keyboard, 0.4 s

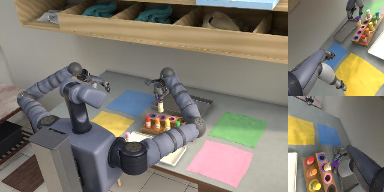R -3 940 1506, 0 100 -1, -33 1 95, 14, tips 15 32 124, 23 61 125, 6 63 125, -10 43 56, -22 42 51. L -330 906 1546, 0 100 0, -78 0 -63, 96, tips 15 12 123, 21 -106 124, 4 -106 125, -13 -107 122, -28 -104 102. Base. Camera 1128, -5 52 85, 100 10 0

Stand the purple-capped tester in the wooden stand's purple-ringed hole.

R> a1 f39 w11 x14 thumb 0 -5 2 index 1 2 0 middle -1 1 -1
